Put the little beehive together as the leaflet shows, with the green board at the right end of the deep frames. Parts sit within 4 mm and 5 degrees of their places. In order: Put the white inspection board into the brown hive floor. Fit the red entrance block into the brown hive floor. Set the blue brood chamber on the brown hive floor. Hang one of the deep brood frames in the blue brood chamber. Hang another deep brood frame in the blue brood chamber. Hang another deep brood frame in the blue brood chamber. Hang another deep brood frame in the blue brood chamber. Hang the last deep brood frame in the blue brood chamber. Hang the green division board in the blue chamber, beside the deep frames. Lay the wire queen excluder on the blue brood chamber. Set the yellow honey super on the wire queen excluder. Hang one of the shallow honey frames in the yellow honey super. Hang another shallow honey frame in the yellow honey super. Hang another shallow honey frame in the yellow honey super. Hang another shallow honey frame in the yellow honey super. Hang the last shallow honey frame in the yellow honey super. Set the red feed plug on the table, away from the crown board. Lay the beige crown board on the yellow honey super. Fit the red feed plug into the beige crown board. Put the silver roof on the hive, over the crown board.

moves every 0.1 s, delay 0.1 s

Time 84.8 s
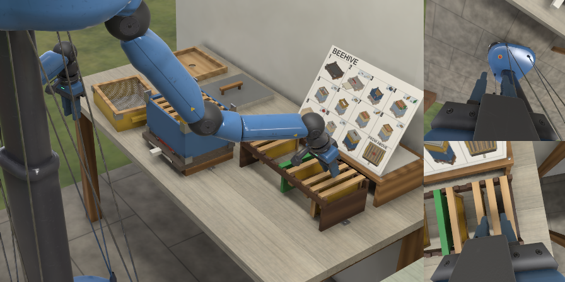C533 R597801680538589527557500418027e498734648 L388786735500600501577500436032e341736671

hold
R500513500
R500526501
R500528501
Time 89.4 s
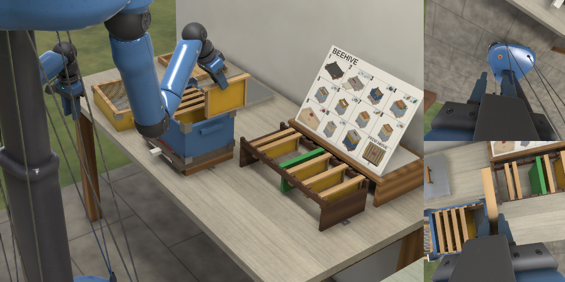C533 R510758742539588526556500417019e460745662 L388786735500600501577500436032e341736671

R458509527
R465514523
R475517517
R487512508
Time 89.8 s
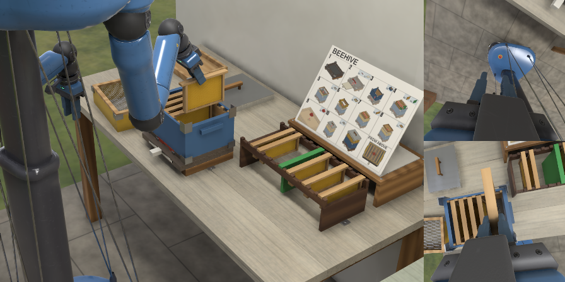C533 R492762754539588526556500417019e456743667 L388786735500600501577500436032e341736671

hold
hold
hold
R500500500
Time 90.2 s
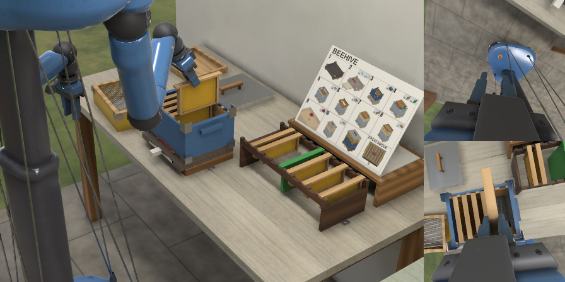C533 R489765756538588527556500417019e455743667 L388786735500600501577500436032e341736671

R500500501499500500500
R499506501
R499517500500500499500
R499530499
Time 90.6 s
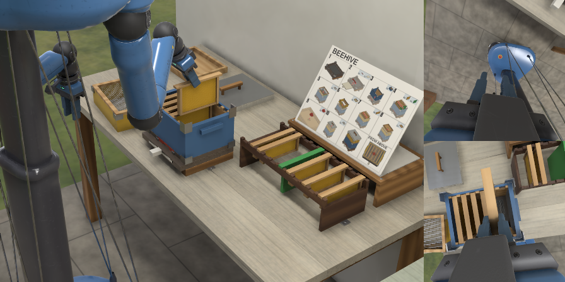C533 R489766757538589526556500417019e455743668 L388786735500600501577500436032e341736671

R499540499
R499543499
R499543499
R500536500
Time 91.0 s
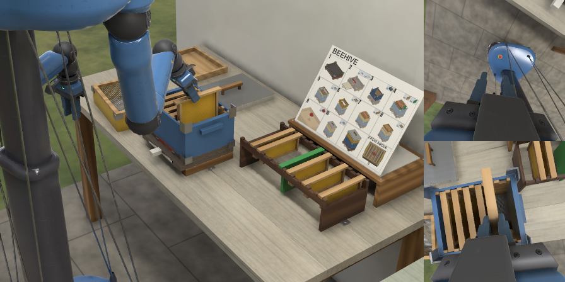C533 R489782756539588526556499417019e454744663 L388786735500600501577500436032e341736671

R500525500
R500518500
R500515500
R499511499
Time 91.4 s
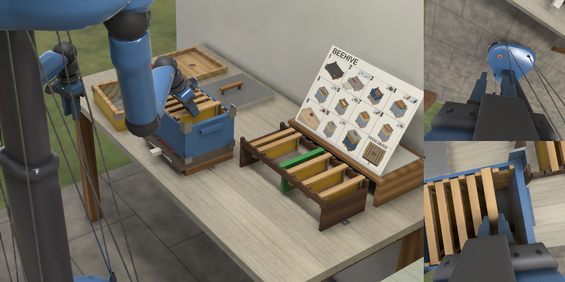C533 R489795757539588526556499417019e454745662 L388786735500600501577500436032e341736671

R499505499
hold
hold
R499500499500500500510
R499500499500500500508
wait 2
